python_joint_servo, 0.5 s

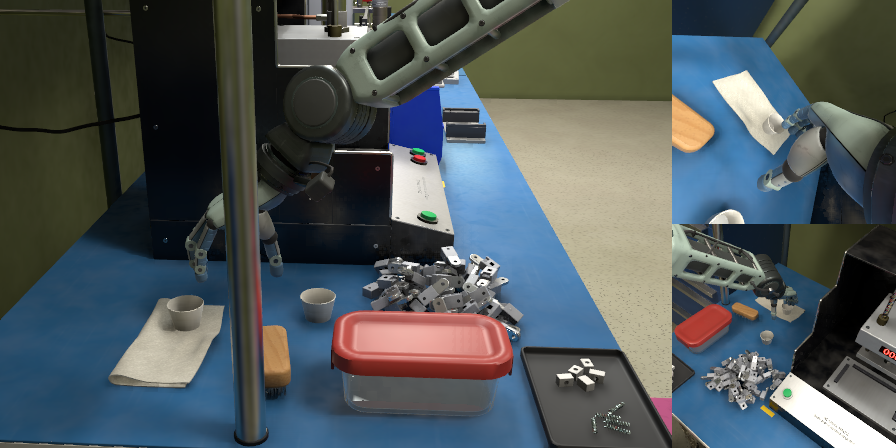R joints -9 14 -17 112 25 19 -38, 876 -110 69, 1 -10 -99, 99 15 0, 71, tips 13 -3 105, 18 81 105, 3 81 105, -10 81 102, -23 82 89. Camera 721 669 434, 5 -93 -37, -100 -6 0
arm.servo_j([-0.160, 0.248, -0.296, 1.948, 0.438, 0.336, -0.655])
arm.gripper.move(0.071)
arm.move_thumb(0.013, -0.003, 0.105)
arm.move_index(0.018, 0.081, 0.105)
arm.move_middle(0.003, 0.081, 0.105)
arm.move_ring(-0.010, 0.081, 0.102)
arm.move_little(-0.023, 0.082, 0.089)

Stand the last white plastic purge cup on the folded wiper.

arm.servo_j([0.207, 0.133, -0.041, 2.131, 0.883, 0.473, -1.337])
arm.move_thumb(0.013, -0.002, 0.105)
arm.move_little(-0.023, 0.081, 0.089)
